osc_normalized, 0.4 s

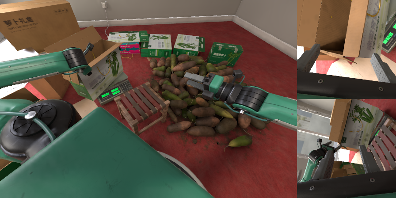R 509 147 510, 7 98 -16, 46 -18 -87, 50. L 317 685 447, 28 73 -62, 16 -67 -72, 99. Camera 108 45 838, 50 40 -77, 62 -78 0

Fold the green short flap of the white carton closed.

[0.000, 0.000, 0.000, 0.000, 0.000, 0.000, 0.09, 0.079, 0.188, -0.143, -0.018, 0.004, 0.003, -0.80]
